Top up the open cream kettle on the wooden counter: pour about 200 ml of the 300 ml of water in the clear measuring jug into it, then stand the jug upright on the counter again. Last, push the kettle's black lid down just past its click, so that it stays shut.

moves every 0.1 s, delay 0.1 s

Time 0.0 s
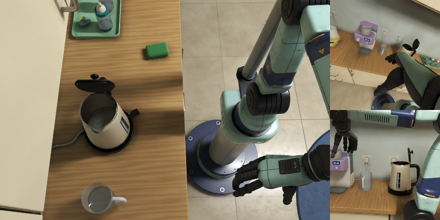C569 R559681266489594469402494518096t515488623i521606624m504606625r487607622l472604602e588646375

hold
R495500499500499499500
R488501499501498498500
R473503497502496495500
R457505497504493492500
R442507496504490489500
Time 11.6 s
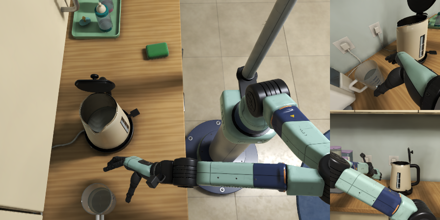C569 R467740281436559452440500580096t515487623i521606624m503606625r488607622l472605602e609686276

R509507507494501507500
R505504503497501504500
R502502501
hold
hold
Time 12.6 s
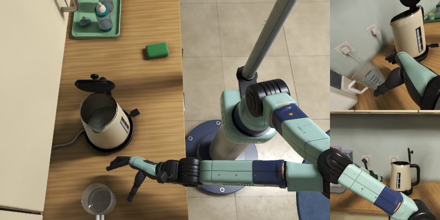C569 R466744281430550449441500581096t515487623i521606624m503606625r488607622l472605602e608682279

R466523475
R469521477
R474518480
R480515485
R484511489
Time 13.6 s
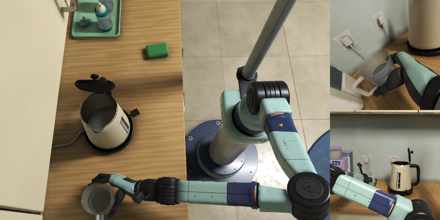C569 R451755270430550449441500581096t515488623i521605624m503606625r488607622l472605602e594699267

Rt500509501i500493501m500495500r500495500
Rt500501500i500494500m500495500r500496500
Rt500499500i500495500m500495500r500495500
Ri500501500m500495500
Rm500495500r500495500l500503498
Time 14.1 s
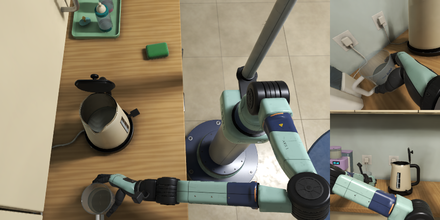C569 R451755270430550449441500581088t515494624i521597625m504598625r488598622l472601604e594699267

Rm500495500r500495500
Rt500506501i500497500m500499500
Rt500519502i500490501m500496500l500490505
Rt501531501i500484502m500492500r500499500
Rt501534500i500484502m500489500
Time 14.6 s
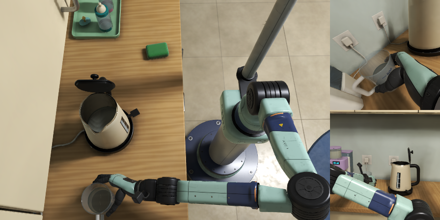C569 R451755270430550449441500581084t515497625i521596626m504596625r488593622l472599605e594699267

Ri500483501r500495500
Rm500488500
hold
Rr500495500
hold
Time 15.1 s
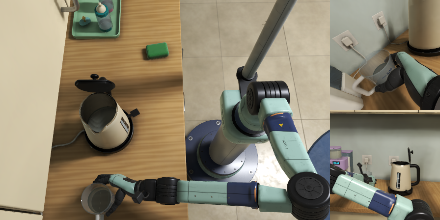C569 R451755270430550449441500581082t515498625i521595626m504595625r488592621l472593608e594699267

hold
R500493501
R500485502
R500470505499501500500
R500457509497502500500
R501446517494506498500
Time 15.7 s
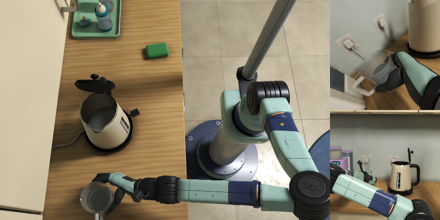C569 R451751270430550449441500581082t514498625i521595626m504595625r487592621l472593608e595698267

R502439526490510497500
R503436532486514495500
R503435535484516495500
R502438537483517495500
R502442537483518495500
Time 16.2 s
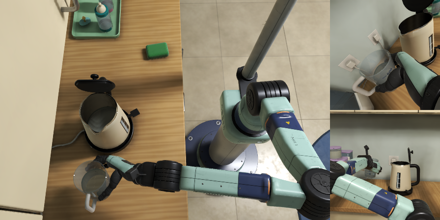C569 R452729280426547452453514587082t514498625i521595626m504595625r487592621l472593608e599696269

R502450537482518494500
R502457535482518494500t503533499i499484501
R502466533482518494500
R502473531483518495500
R501481528484517495500e482496502
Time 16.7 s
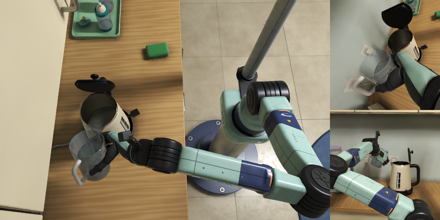C569 R452708296418542462480541589082t515498625i520596625m503595625r487592621l472593608e595693270

R501487524486515495500
R501492518489511496500
R501495512492508497500
R501497507495505499500
Rt501532499i500483501r501495500
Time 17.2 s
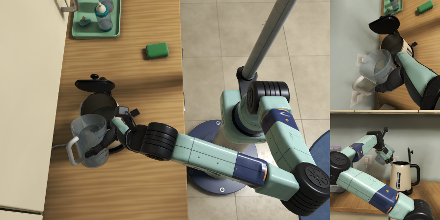C569 R452704304414542469497555583082t515499625i520596625m503596625r487592621l472593608e589691271

hold
hold
R500498503496500500500
R500496505493500500500
R500495510487500500500
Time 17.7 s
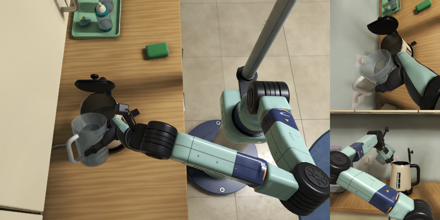C569 R452703305414541470499559581082t515498625i520596625m503595625r487592621l472593608e588690271

R500494513483500500500
R500494515479500500500
R500495515478499500500
R500497512478499499500
R500498509478499499500e498472524
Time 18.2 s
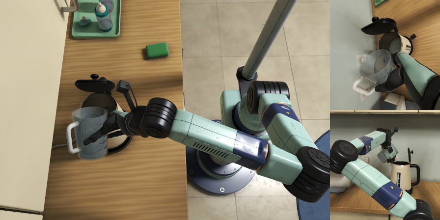C569 R452701310414532461499576564082t515498625i520596625m504596625r487592621l472593608e588680279

R500499506478500499500t500531499e499475523
R500500504479500500500
R501501502483500500500
R501501501488500500500
R501500500493500500500
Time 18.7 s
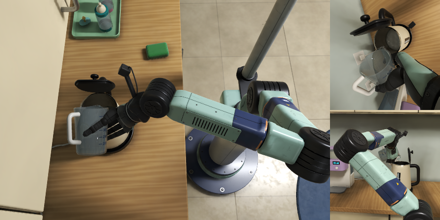C569 R452701311414521453499591541082t515498625i520596625m504596625r488592621l472593608e588669288

R500500500495500500500
R500500500495500500500
R500500501495500500500
R500500501495500500500
R500500501495500500500
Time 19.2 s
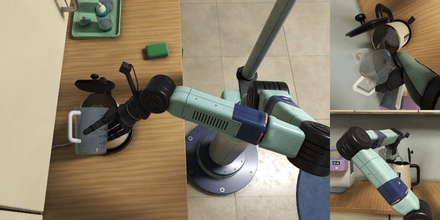C569 R452701311414517452500594534082t515498625i520596625m504595625r488592621l472593608e588667291

R500500500495500500500
R500500500495500500500
R500500500495500500500
R500499501495500500500
R500499501495500500500
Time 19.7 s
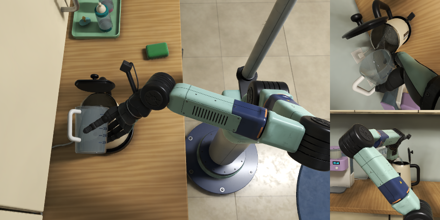C569 R452701312414514451500596527082t515498625i520595625m504595625r488592621l472593608e588665293

R500500501495500500500
R500500501495500500500
R500501501495500500500
R500500501494500500500
hold
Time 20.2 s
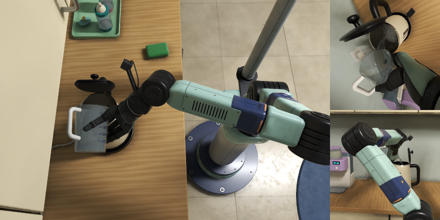C569 R452700312414510450500598520082t515498625i520595625m504595625r488592621l472593608e588662296

R501499500503500500500
R501499498513500500500e500514482
R500498497520500500500e500522472
R500498497524500500500
R500497498524500500500
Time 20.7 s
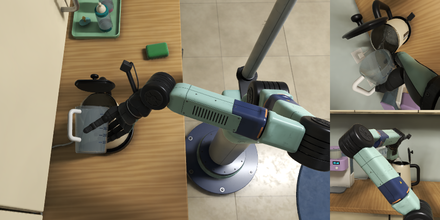C569 R452701312414516451500595531082t515498625i521595625m504595625r488592621l472593608e588665293

R500498497525500500500
R500498495525500500500t499531499m501488499r500494501
R500499493525500501500
R500501489524500501500
R500503486524500501500m501489500r500496500
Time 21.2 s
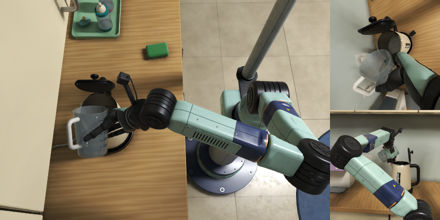C569 R452700311414530458499581559082t514498625i521595625m504595625r487592622l472593608e588675282

R500506483524500500500
R500507483524500500500e500541472
R500507485521500500500e499537477
R500505489517500500500
hold
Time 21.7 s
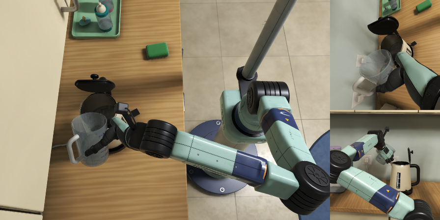C569 R452703305414542471499556583082t513498625i521595625m504595625r487592622l472593608e588690272

R500501497t502532500
hold
hold
R500500500500500501500
R500500499
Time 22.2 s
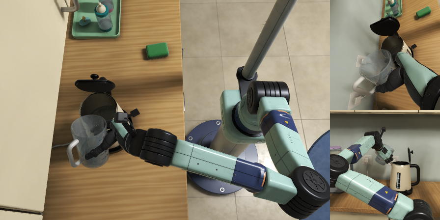C569 R452704304414544473499550586082t514498625i521595625m504595625r487592622l472593608e588694269

R500501497502498501500
R500502493504496501500
R500505487508492502500
R499508481511488503500
R499514475513484505500t503532500r500495500
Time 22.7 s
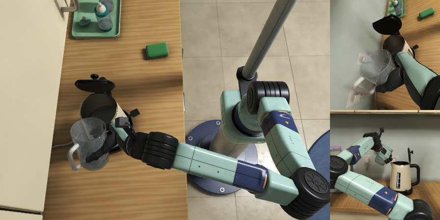C569 R452704302414543472495547588082t514498625i521595625m504595625r487592622l472593608e590695269

R498520472514482505500
R499529468515481505500
R498536467516481505500
R499546464516481506500
R498553464516481506500
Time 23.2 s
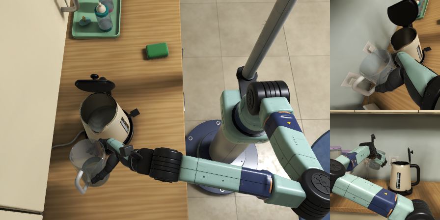C569 R452715289420545459468526591082t515498625i521595625m504595625r487592622l472593608e596696268

R499559463515482505500
R498561465515483505500
R499561467513485504500
R499558472511487504500
R500552480
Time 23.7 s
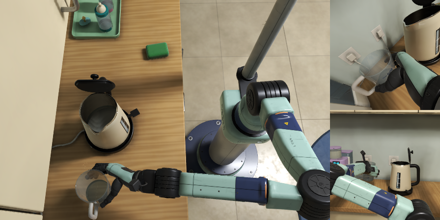C569 R451738274428549451446505584082t515498625i521595625m504595625r487592622l472593608e599697268

R500545487t500532500r501495500
R501535493501498500500
R500525497
R500514500
R500507500t500522501i500488502m500492500r500497500l501499501
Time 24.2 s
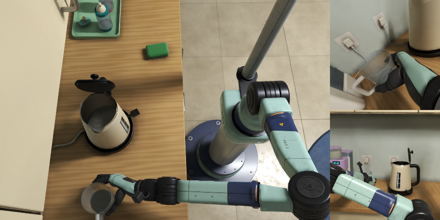C569 R451754270430550449441500581082t515498625i521595625m504595625r488592622l472593608e594698267

Rt500506501i500497501m500498500r500499500l500500501
Rt500499500i500501500m500501500r500501500l500501500
Rt500497500i500503500m500504500r500504500l500503499
Rt500496500i500505500m500507500r500507500l500507497
Rt500492498i500509498m500511500r500511500l500512494
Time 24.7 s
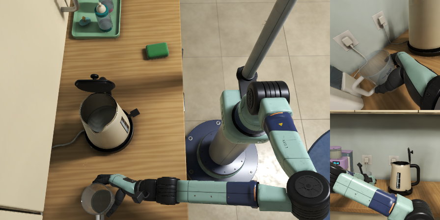C569 R451755270430550449441500581089t515494624i521598626m504598625r488594622l472595607e594698268

Rt501493498i500507498m500508500r500508500
Rt501494498i500504499m500504500r500506500
Rt500499500r500504500l500501499
hold
hold
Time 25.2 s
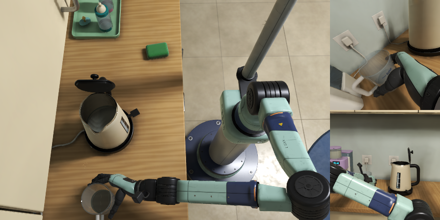C569 R451755270430550449441500581096t516486622i521606624m504607625r487605622l472605602e594698268

Rl500499501
Rl500498501
Rl500499501
Rl500501500
hold
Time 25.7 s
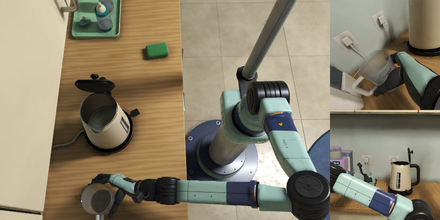C569 R451755270430550449441500581096t515488623i521606624m504607625r487607622l472603603e594698268

hold
R506496504
R512491509
R523483517
R533476523
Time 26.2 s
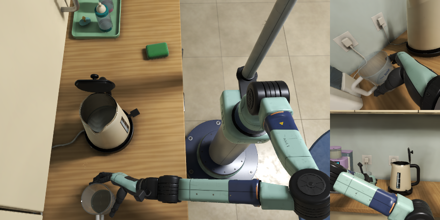C569 R452754271430550449441500581096t515488623i521606624m504607625r487607622l472603603e595696268

R541470531501500500500
R544466536502500499500
R542464541504501498500
R538462545506501497500
R531460549509501497500
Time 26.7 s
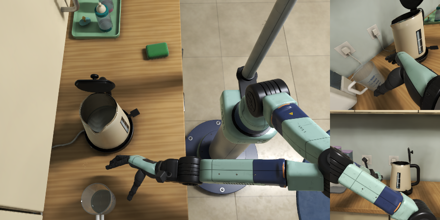C569 R469741284431552450441499581096t515488623i521606624m504607625r487607622l472603603e608682279

R524458553512501496500
R519457555514501495500
R517456556515502494500
R517457556516502494500
R517457555516502494500
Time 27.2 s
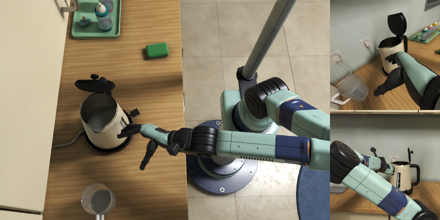C569 R477726304433562459442490581096t515488623i521606624m504607625r487607622l472603603e621676288

R517457556516502494500e511498507
R516457556516502494500
R515456556516502494500
R512457555516502494500
R499461552516502494500
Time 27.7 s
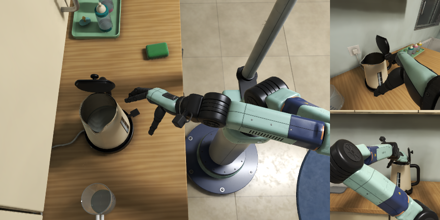C569 R485708329439576478442476578096t515488623i521606624m504607625r487607622l472603603e625675292

R484468547514502495500
R466480534511501496500
R456492520
R457500508
R465503502
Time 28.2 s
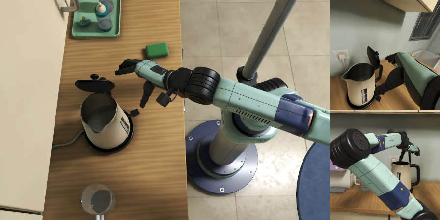C569 R476699344444582491441468574096t515488623i521606624m504607625r487607622l472603603e614667295

R479502499
R489501499
hold
hold
hold
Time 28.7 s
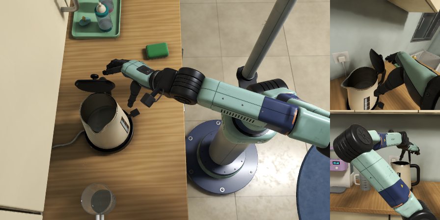C569 R469700344443582491442468574096t515488623i521606624m504607625r487607622l472603603e605664296

R500501494
R499502487
R499503476501500500500
R499505469
R500508463
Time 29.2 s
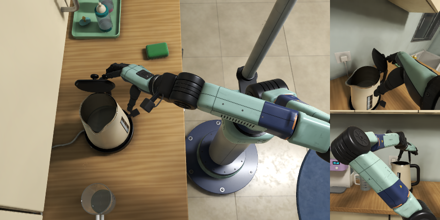C569 R468700340443582492442467574096t515488623i521606624m504607625r487607622l472603603e605666293

R501512461
R501517463
R502522465
R501526470
R501527474
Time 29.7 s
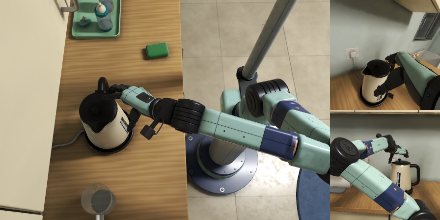C569 R469705326443582492442467574096t515488623i521606624m504607625r487607622l472603603e607675284

R501525480
R501521486
R501517491
R500512495
R500508498
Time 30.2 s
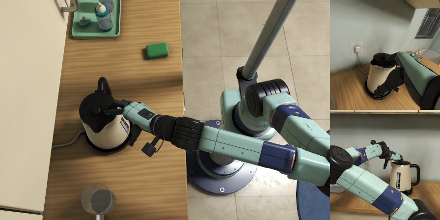C569 R469714318443582492442467574096t515488623i521606624m504607625r487607622l472603603e609682279

hold
hold
hold
R500494500
R501486501
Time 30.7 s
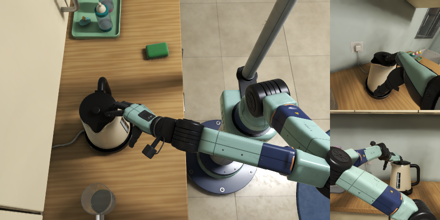C569 R469716318443582492442466574096t515488623i521606624m504607625r488608621l472603603e609683278

R509473503
R519464506
R535463510
R548468514
R555475516
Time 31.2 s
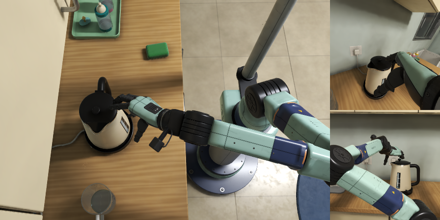C569 R474706319443582492442467574096t515488623i521606624m504607625r488607622l472603603e614681281

R554480516
R544485513
R533490509
R519495505
hold
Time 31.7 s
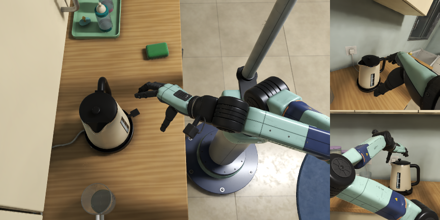C569 R494698325443582492442467574096t515488623i521606624m504607625r488607622l472603603e632684287

R503499501
hold
hold
R500500500
hold
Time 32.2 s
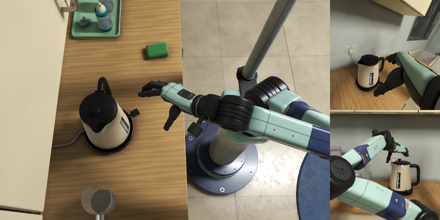C569 R495698326443582492442467574096t515488623i521606624m504607625r488607622l472603603e634685288

hold
hold
hold
hold
hold
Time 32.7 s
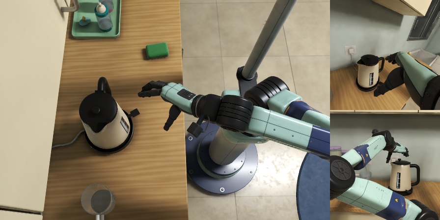C569 R495698326443582492442467574096t515488623i521606624m504607625r488607622l472603603e634685288

hold
hold
hold
hold
hold
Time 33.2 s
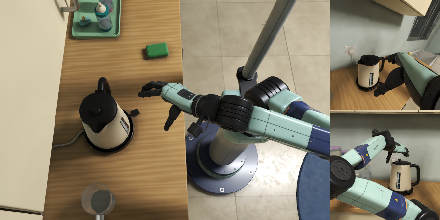C569 R495698326443582492442467574096t515488623i521606624m504607625r488607622l472603603e634685288

hold
hold
hold
hold
hold
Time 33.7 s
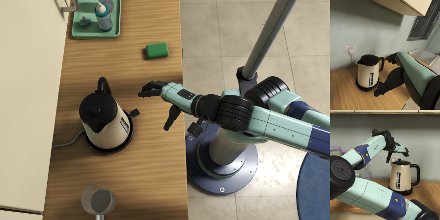C569 R495698326443582492442467574096t515488623i521606624m504607625r488607622l472603603e634685288

done
